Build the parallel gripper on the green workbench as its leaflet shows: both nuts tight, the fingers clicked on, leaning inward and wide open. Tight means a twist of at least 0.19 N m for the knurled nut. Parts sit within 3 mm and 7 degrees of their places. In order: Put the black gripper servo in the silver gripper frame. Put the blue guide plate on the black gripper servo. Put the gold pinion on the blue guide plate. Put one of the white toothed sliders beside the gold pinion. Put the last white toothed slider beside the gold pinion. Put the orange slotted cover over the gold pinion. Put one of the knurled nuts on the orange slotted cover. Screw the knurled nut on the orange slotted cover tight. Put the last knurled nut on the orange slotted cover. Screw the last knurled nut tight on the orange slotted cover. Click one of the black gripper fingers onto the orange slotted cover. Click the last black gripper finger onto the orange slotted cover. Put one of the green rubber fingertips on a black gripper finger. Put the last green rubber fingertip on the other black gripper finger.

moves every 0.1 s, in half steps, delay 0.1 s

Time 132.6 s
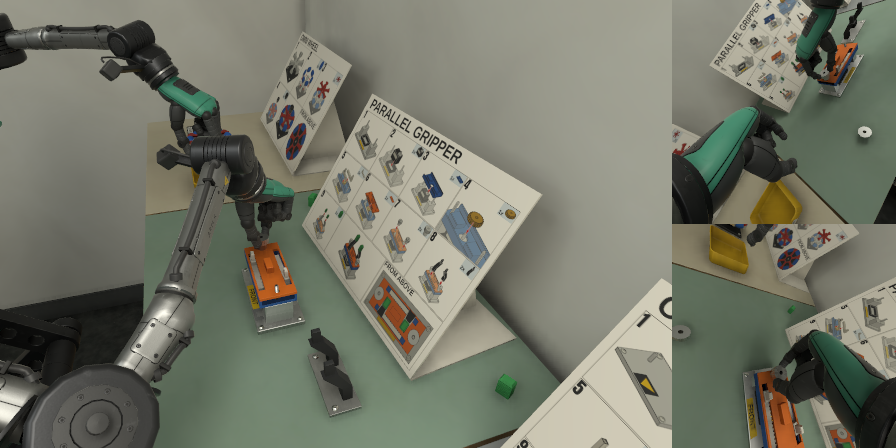C533 R467609412501600500530499595009t514529624i515561625m507545562r490543556l478542550e448588309 L434590454501600500402501520020t515478624i515429625m506457574r491460566l479461559e330548487

hold
Rt511529488i505476490
Rt505513497i502489497
Rt500499500i500501500
Rt500499500
Rt501499500i500502500
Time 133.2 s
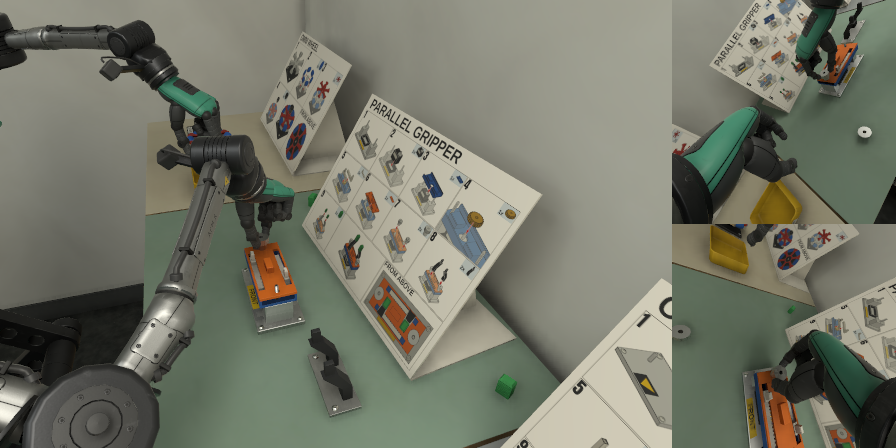C533 R467609412501600500530499595011t515528624i516563625m507545562r490543556l478542550e448588309 L434590454501600500402501520020t515478624i515429625m506457574r491460566l479461559e330548487

R500498500500500500500t501499500i500502500
Rt501496500i500504500m500500501
Rt500494500i499507500m500499505r500499502l500499501
Rt500496500i500505500m500498507r500498506l501498505
Rt499499500i500503500m500498508r500499505l501499504
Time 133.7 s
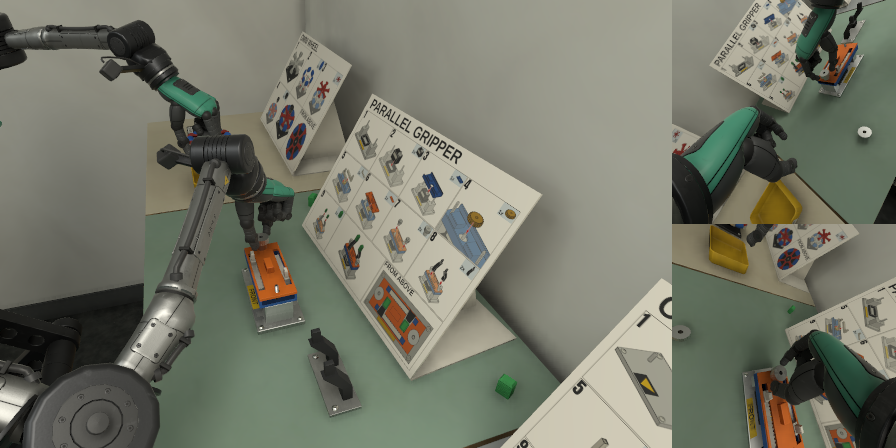C533 R467609412501600500530499595018t516523624i515568625m507545564r490542556l478541551e448588309 L434590454501600500402501520020t515478624i515429625m506457574r491460566l479461559e330548487

Rm499500506r500499503l501499506
Rm499501504r501498503
Rm500500502r500498503l500499504
Rm500500502r500499503l500500502
